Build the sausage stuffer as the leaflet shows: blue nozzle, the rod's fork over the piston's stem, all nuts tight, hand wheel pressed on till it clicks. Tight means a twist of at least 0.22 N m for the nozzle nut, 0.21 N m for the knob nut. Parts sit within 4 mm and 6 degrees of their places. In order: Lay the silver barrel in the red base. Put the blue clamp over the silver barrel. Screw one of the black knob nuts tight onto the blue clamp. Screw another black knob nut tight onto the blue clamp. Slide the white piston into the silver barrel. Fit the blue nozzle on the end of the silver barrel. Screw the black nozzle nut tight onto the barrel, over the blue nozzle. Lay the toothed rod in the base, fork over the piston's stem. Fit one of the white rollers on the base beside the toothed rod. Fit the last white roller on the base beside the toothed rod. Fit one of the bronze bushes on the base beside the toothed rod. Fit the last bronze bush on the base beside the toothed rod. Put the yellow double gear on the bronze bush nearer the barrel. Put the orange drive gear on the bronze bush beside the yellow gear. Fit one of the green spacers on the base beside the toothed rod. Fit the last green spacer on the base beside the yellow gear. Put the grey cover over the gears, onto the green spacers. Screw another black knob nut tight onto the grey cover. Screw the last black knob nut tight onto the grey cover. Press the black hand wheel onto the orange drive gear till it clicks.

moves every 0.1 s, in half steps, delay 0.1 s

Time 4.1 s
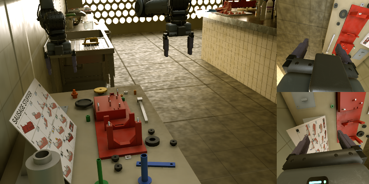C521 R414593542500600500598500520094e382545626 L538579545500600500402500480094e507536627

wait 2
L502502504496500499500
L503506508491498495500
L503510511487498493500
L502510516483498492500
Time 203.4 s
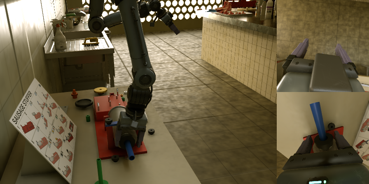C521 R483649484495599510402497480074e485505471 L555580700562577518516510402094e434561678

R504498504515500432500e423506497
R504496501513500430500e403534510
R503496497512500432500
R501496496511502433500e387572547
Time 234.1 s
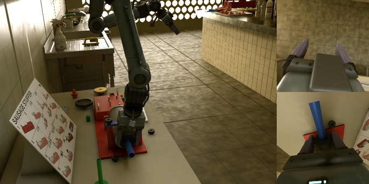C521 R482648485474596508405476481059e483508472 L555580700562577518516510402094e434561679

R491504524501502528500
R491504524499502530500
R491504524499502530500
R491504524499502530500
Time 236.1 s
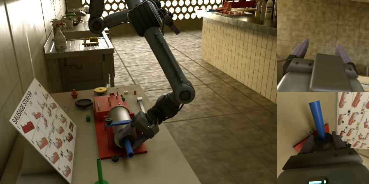C521 R480647485427568499432428487059e503533494 L555580699562577518516510402094e434561679

Re523494511
Re523494511
Re523494511
Re523494511
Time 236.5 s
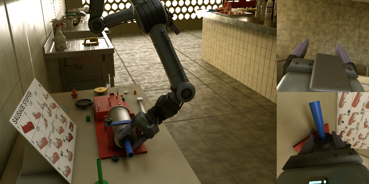C521 R480647485427568499432427487059e508531494 L555580699562577518516510402094e434561679

Re523494511
Re523494511
Re524494512
R495504526503502506500
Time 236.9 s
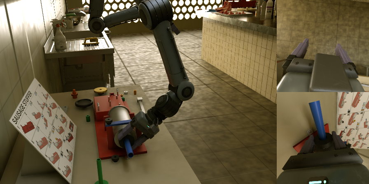C521 R480647485427568499433427488059e513528495 L555580699562577518516510402094e434561679

R494504524502502513500e521524539
R492504526501502523500e520548569
R491504524499502527500
R494504524501502523500
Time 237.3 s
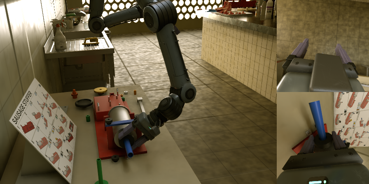C521 R480647485419559499442419490059e516537506 L556580700562577518516510402094e434561679

R497504527502500513500
hold
hold
hold
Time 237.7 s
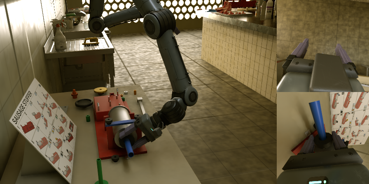C521 R480647485417555497445417490059e516541513 L555580699562577518516510402094e434561679

R495504517501500501500
R496504510500498500500
R497504503500496500500
R500504497500494500515
R501502496
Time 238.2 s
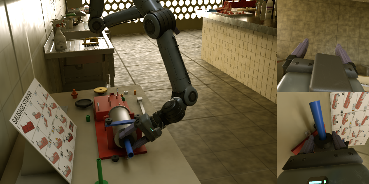C521 R480647485417555495445417489059e516541512 L555580700562577518516510402094e434561679

R498500496499498499500
R494502497501500487500
R500504500505500472500
R507502498506498464500e467420389
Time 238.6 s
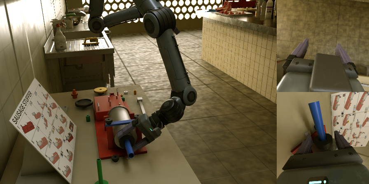C521 R479648484423564495437423488074e515532500 L555580700562577518516510402094e434561678

R509502503507500466500
R504502504507500466500e450440425
R503502500510500454500
R503504497512500437500
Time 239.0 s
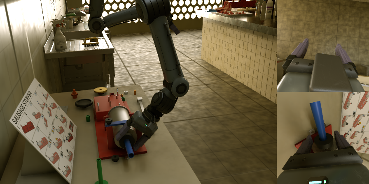C521 R481649484445584499418446483074e504517482 L555580700562577518516510402094e435561678

R504502501515500429500
R504500504516502430500
R504500504514502433500
R503500500514500433500
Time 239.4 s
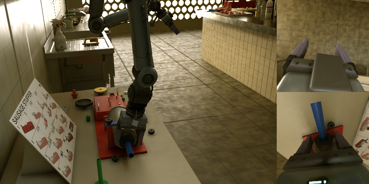C521 R482649484487599508403489481074e492504472 L555580700562577518516510402094e435561678

R500500500514500433500
R500498500514500433500
R500498503514498439500
R499498504511498447500
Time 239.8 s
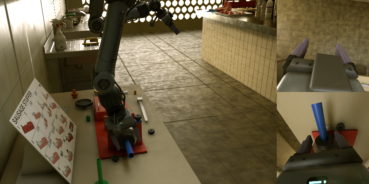C521 R484648484535592517409538482074e480515475 L555580700562577518516510402094e435561678

R499500504510498452500
R497500506510498452471e390584567
R493498504507500466500
R486500500501500487500
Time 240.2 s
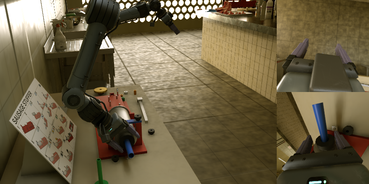C521 R484648485565573524428568486074e461531486 L555580700562577518516510402094e435561678

R499502504499498504500
R499504513501496517500
R495502517501494525500
R494504524501494528500
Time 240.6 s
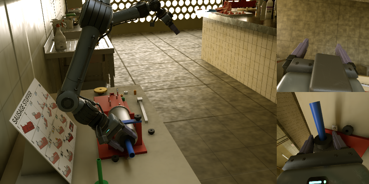C521 R484648485560576524425564485061e467526481 L555580700562577518516510402094e434561679

R492504526504496523500
hold
hold
R495504523504498504500
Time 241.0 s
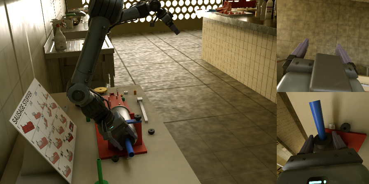C521 R483648486551583524418555483060e472521478 L555580700562577518516510402094e434561679

R495504523502498513500
R494506521501500523500
R494506521499500527500
R494506521501500528500
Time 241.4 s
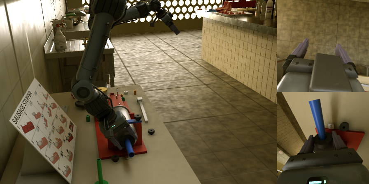C521 R483648486539590521412543482059e478515475 L555580700562577518516510402094e434561679

R494504521501500528500
R494504521501500528500
R494504521502500521500
R494504521505500515500
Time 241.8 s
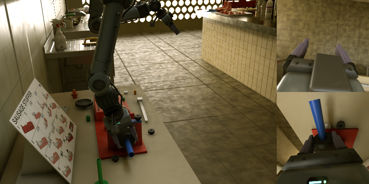C521 R483648486522596518405526480059e484508472 L555580700562577518516510402094e434561679

R494504521505500513500
R494504521505500513500
R494504521503500511500
R494504521503500511500
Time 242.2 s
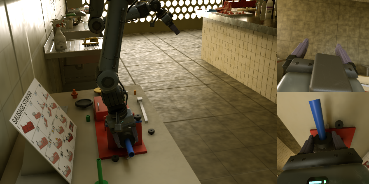C521 R483648486516597516404519480059e486506472 L555580700562577518516510402094e434561679

R499502504500500500500
R500502506
hold
hold
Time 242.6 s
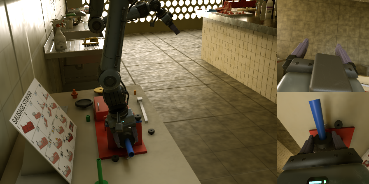C521 R482648486516597516404519480059e486506472 L555580700562577518516510402094e434561679

hold
R499502507501502501500
R496504516503502508500
R494506524503502517500
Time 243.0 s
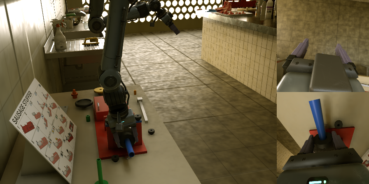C521 R482648486512598516403515480059e486506472 L555580700562577518516510402094e434561679

R492506526503502520500
R492506526502502521500
R492506526502502521500
R494504527503502520500
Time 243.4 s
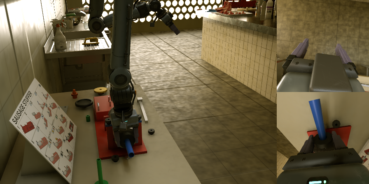C521 R482648486499599513402502480059e489504472 L555580699562577518516510402094e434561679

R495504526503502514500
hold
R495506526
hold
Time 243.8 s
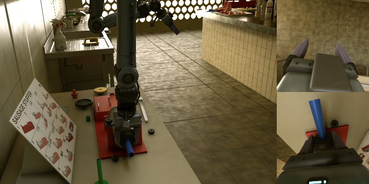C521 R482648486496599512402498480059e490504472 L555580699562577518516510402094e434561679

R495506526506502505500
R494506527503502514500
R494506527502502524500
R492506526502504530500
R492506526501504531500
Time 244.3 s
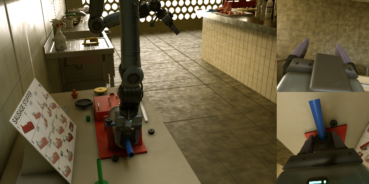C521 R482648486483598510403485480059e492505472 L555580700562577518516510402094e434561679

R492504526499504530500
R492504526499504530500
R492504526501502531500
R492504526500504533500
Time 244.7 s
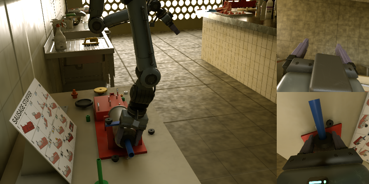C521 R481648486466594507407467482059e496509475 L555580699562577518516510402094e434561679

R492504526498504531500
R492504526499504530500
R492504526501504523500
R492506526502502516500
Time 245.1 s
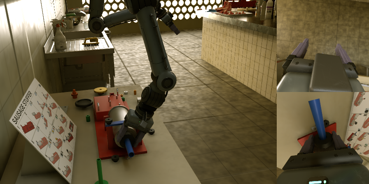C521 R481648486448585504415449484059e500517480 L555580700562577518516510402094e434561679

R492506526502502513500
R492506526502502513500
R492504526502502513500
R492504526502502513500
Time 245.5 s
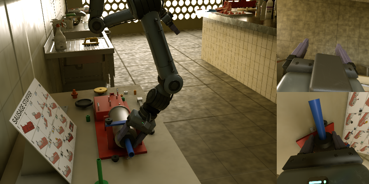C521 R481648486441581502420442484059e502520483 L555580699562577518516510402094e434561679

R499502507500500500500
hold
hold
hold
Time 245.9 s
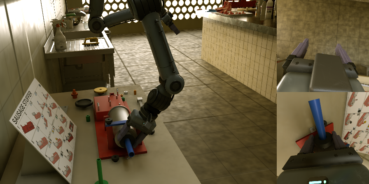C521 R481648486442581502420443484059e502520483 L555580700562577518516510402094e434561679

hold
R495504517502502510500
R492506526502504518500
R491506527501502520500
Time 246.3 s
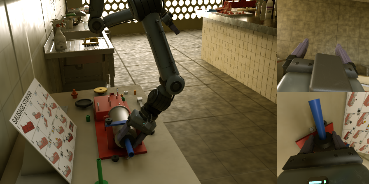C521 R481648486437578502423438485059e504523485 L555580699562577518516510402094e434561679

R491504527499502521500
R491504527499502524500
R492504526501502523500
hold
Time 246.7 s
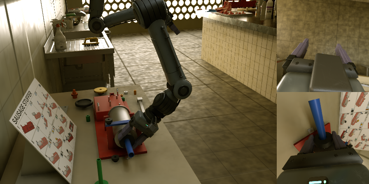C521 R481648486429570500431429486059e508530494 L555580699562577518516510402094e434561679

R494504527502504507500
hold
hold
R491506527502504513500
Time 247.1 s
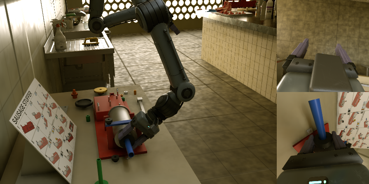C521 R480648486427568500433427487059e509531495 L555580699562577518516510402094e434561679

R491506527501504523500
R491504527499502524500
R485504527499502521500e512564604
R491504527501502517500
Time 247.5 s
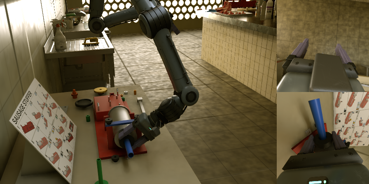C521 R480647485419558499442419489059e512543512 L556580699562577518516510402094e434561679

R499504530
hold
hold
hold
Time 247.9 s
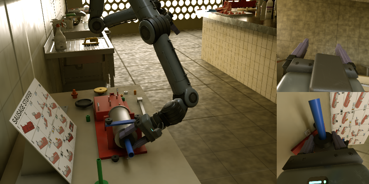C521 R480647486416554498446416490059e512547519 L556580699562577518516510402094e434561679

R493504519501502501500
R496504513500498503500
R497504506497496503500
R499502499497496503515
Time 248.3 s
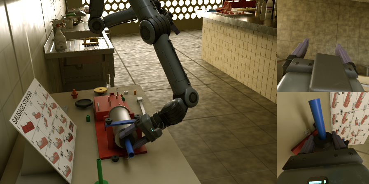C521 R481648486416554496447416489059e512547520 L555580700562577518516510402094e434561679

R499502499499496501500
hold
hold
hold
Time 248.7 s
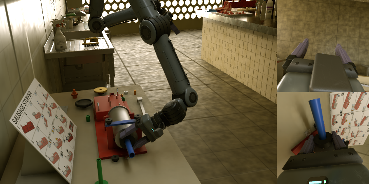C521 R481648485416553495447416489069e512547521 L555580700562577518516510402094e434561679

R500500500
hold
hold
hold
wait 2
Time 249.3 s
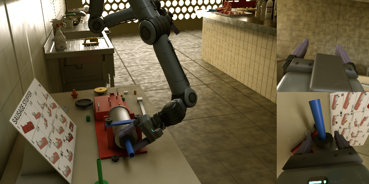C521 R480648485415553495448416489074e512547521 L555580700562577518516510402094e434561679

R501500501
hold
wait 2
R513492504e514490491
R527480506e529472475
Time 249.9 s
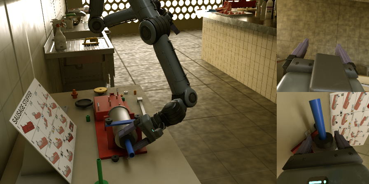C521 R482647486415553495448415489074e513547520 L555580700562577518516510402094e434561679

R541464509500502497500e543438439
R541448511501502496497e543414411
R529438513501500493500e518406396
R512434517501500490500
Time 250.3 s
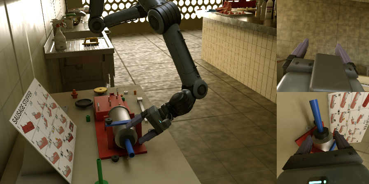C521 R489637488417556495445417489074e521530502 L555580700562577518516510402094e434561678

R503432520502500489500
R504420523504500487500
R504408525502500486494e469398425
R502404527502502483500e461400433
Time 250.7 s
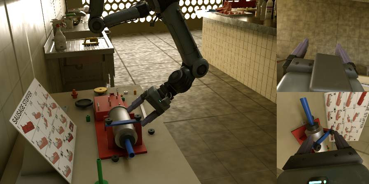C521 R491616493426567495434426488065e515508483 L555580700562577518516510402094e434561678

R501406537502502483497e453412445
R500416552502500483500
R504430569504500481497
R504452586502500483500
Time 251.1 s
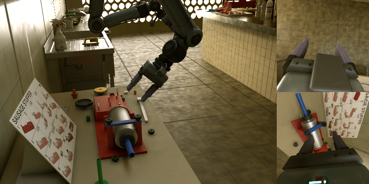C521 R492599505437577496424437487059e505492473 L555580700562577518516510402094e434561678

R506474599502500483497
R505490606504500484500
R505498606502500486500
R506502605501500484500
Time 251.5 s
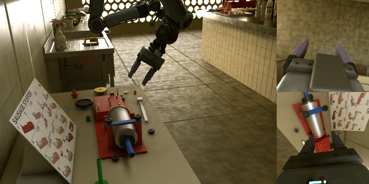C521 R493597525446584496417446486056e509494475 L555580700562577518516510402094e434561679

R507504606502500483495e552536535
R506502605502500483500
R509500604502500483497
R506502605502500483500
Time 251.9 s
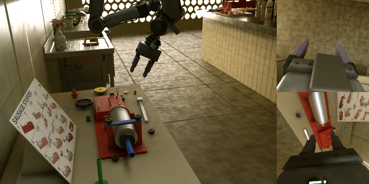C521 R494597549457590497411458486048e521504485 L555580700562577518516510402094e434561679

R507506603502500483497e575540581
R507520600501500482500e574542594
R511538593501500479497e560548597
R507564575502500480500e532552582
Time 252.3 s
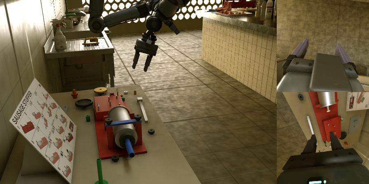C521 R496602571471596498405471485042e536514505 L555580700562577518516510402094e434561679

R507584554502500480497e508556562
R504594534502500480500e487556540
R505600521502500480497e477550525
R505604515501500482500
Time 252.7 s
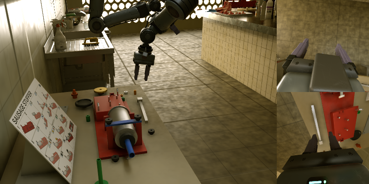C521 R497625580487599499402487485036e535526516 L555580700562577518516510402094e434561679

R505604513502498483500
R505602513502498483500
R506596511501500484500e480538530
R504572507501500490500e488526527
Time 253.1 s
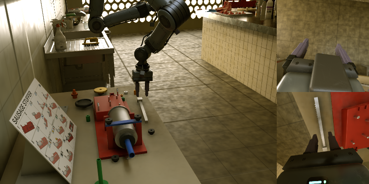C521 R498647584498600500401498484036e529536523 L555580700562577518516510402094e434561679

R504546501501500496497
R501522496501500499497
R499506499501500499497
hold
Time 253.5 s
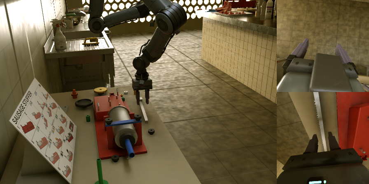C521 R498651584500600501401500484036e528538524 L555580700562577518516510402094e434561679

hold
hold
hold
R503518497499502501500
R504538493497506500500
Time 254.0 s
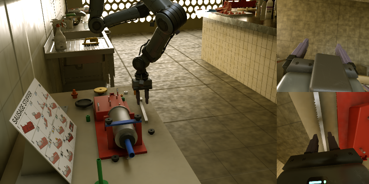C521 R499654583500600500401500486033e527539525 L555580700562577518516510402094e434561679

R501544496
R500542497500502500500
R503534500
R501524499
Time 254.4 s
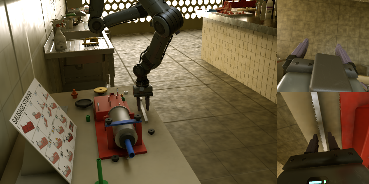C521 R499662583500600500401500487033e525542528 L555580700562577518516510402094e434561679

hold
R500502500
R500500500
R500500500500500500467
hold
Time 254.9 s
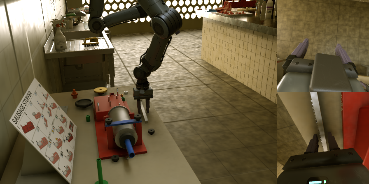C521 R499663583500600500401500487033e524543528 L555580700562577518516510402094e434561679

hold
hold
hold
hold
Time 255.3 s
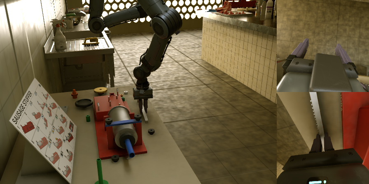C521 R499663583500600500401500487013e524543528 L555580700562577518516510402094e434561679

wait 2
R500484500e508492497
R497464503500502500500e512484487
R488440516504514501500e508484474
R473420529510526504500e499486463
